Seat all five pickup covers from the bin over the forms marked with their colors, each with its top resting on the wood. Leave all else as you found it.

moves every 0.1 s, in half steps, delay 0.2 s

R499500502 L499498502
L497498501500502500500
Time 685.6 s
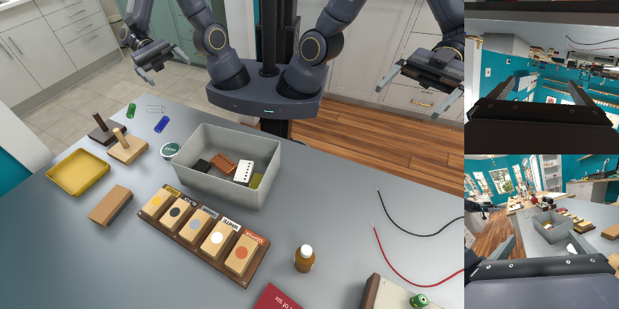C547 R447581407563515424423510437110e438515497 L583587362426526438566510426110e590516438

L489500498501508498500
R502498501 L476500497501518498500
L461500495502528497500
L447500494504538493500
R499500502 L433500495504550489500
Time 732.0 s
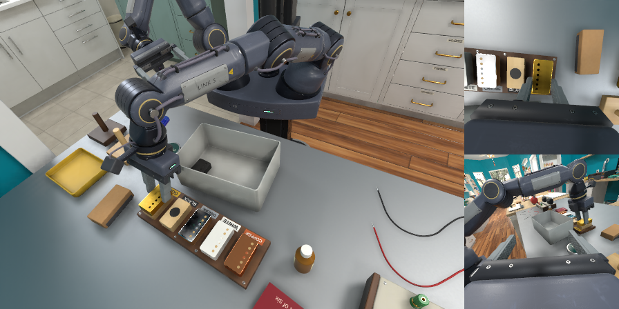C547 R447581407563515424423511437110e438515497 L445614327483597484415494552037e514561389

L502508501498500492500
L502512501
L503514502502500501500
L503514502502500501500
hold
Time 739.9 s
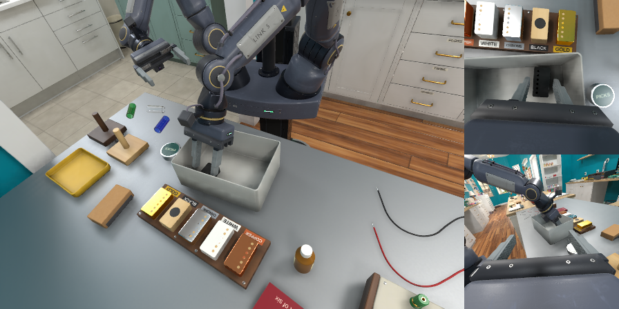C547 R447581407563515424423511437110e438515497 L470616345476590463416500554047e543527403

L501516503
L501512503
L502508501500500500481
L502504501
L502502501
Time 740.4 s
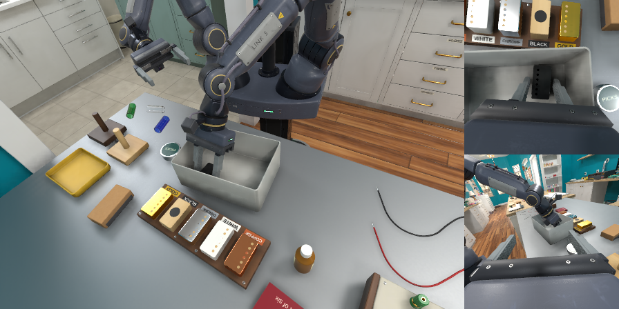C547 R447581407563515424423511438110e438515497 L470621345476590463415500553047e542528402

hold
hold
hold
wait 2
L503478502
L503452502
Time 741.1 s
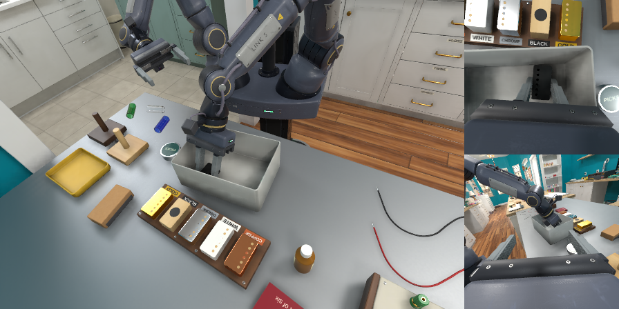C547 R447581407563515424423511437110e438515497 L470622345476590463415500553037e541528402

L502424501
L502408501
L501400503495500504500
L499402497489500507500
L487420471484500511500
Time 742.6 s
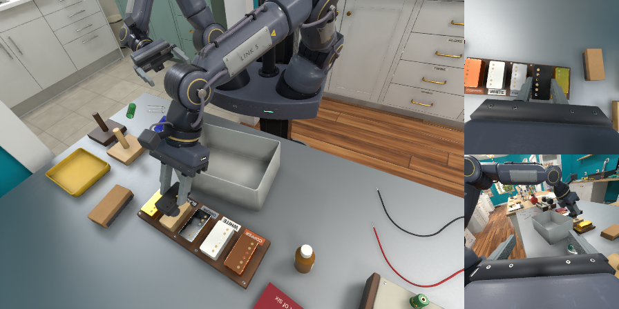C547 R447581407563515424423511438110e438515497 L457607318470587461415494553037e534541391

L502508501
hold
hold
hold
hold
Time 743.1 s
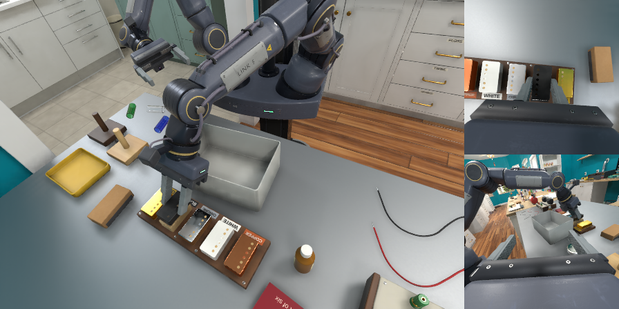C547 R447581407563515424423511438110e438515497 L457612317470588462415494553037e533543390

hold
L503504502
L503508502503500499500
L503510499
L500506500
L497502501
L493500500499500497500
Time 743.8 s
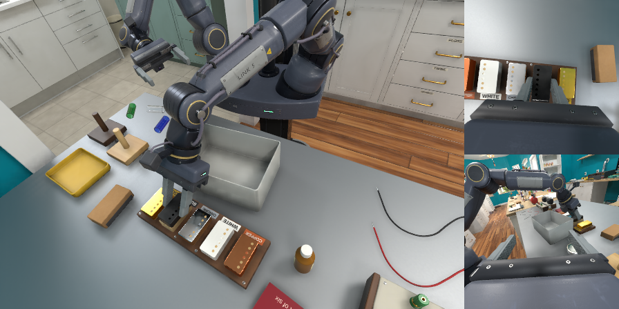C547 R447581407563515424423511438110e438515497 L457614317471588463415494553037e532544389

L496500500499500490500
L499504502499500486500
L502508501
L503512502
L503516502
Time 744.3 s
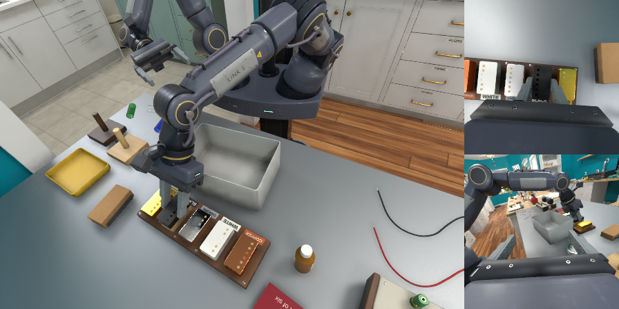C547 R447581407563515424423511438110e438515497 L456615317477590463415500553037e528547389

L503514502e502508492
L502508501e502510492
hold
hold
hold
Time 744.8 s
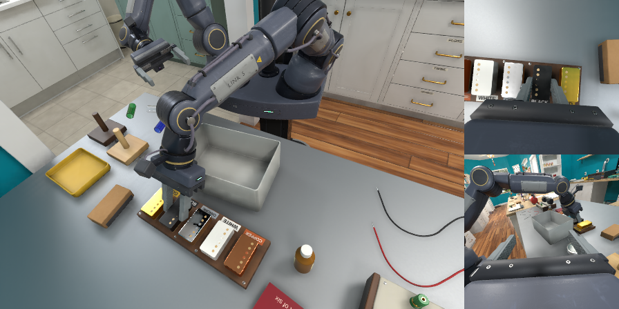C547 R447581407563515424423511438110e438515497 L456618317477590463415500552037e528548388

L502498501500500500510
L502496501500500500509
hold
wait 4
L503486502
L503468502
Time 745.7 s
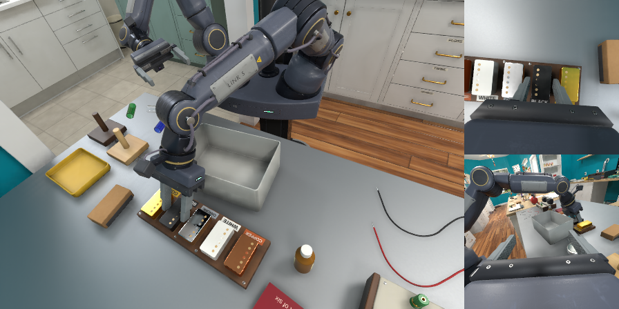C547 R447581407563515424423511437110e438515497 L456618317477590463415500552046e528548388

L507442511496500502500
L513424522492500505500
L524414535486500508500
L528420542482500510500
L524440535486500508500
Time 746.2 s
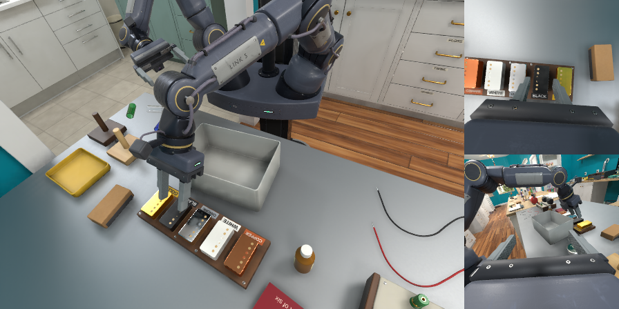C547 R447581407563515424423511437110e438515497 L457607319475588460415500552046e532542392

L515464523492500505500
L508482510
L505494503
hold
hold
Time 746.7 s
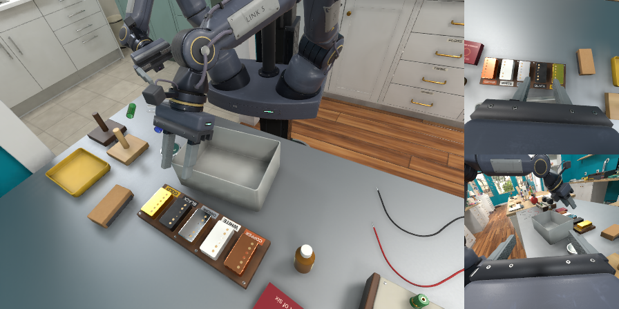C547 R447581407563515424423511437110e438515497 L462593326470582451415500553046e541529401

L502498501499500502500
hold
hold
hold
hold
hold
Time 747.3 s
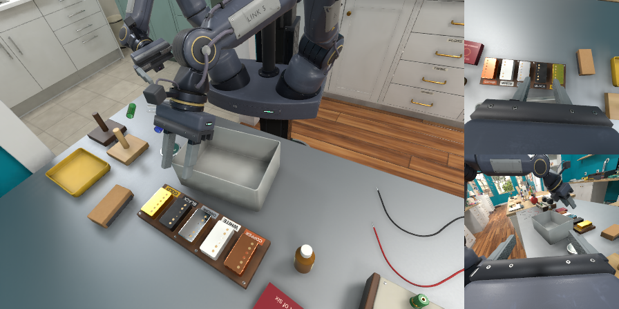C547 R447581407563515424423511437110e438515497 L462593326470582451415500552046e541529401

hold
hold
hold
hold
hold
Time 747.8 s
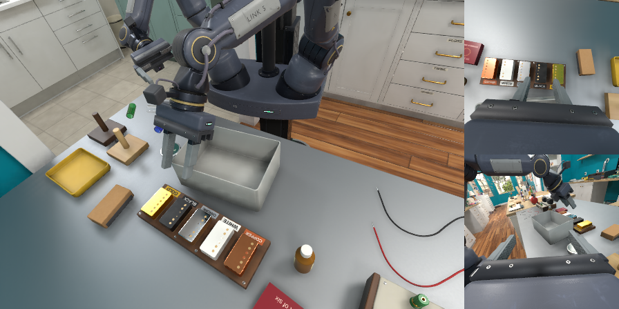C547 R447581407563515424423511437110e438515497 L462593326470582451415500552046e541529401

done
